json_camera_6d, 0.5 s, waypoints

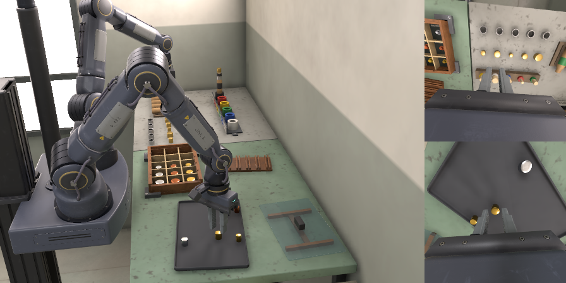R 17 242 1344, 3 90 43, -79 -24 56, 26. L -191 -183 1927, 3 90 43, -13 -42 90, 14. Base. Camera 840, -3 -90 -43
{"right": {"position": [0.017, 0.242, 1.344], "rotation": [-0.606, 0.354, -0.712, -0.795, -0.239, 0.558], "gripper": 0.026}, "left": {"position": [-0.191, -0.183, 1.927], "rotation": [-0.991, 0.083, -0.109, -0.134, -0.422, 0.897], "gripper": 0.014}, "base": [0.000, 0.000, 0.000]}

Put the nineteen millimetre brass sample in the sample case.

{"right": {"position": [0.017, 0.258, 1.351], "rotation": [-0.607, 0.355, -0.711, -0.794, -0.235, 0.561], "gripper": 0.026}, "left": {"position": [-0.191, -0.183, 1.927], "rotation": [-0.990, 0.087, -0.110, -0.137, -0.422, 0.896], "gripper": 0.014}, "base": [0.000, 0.000, 0.000]}
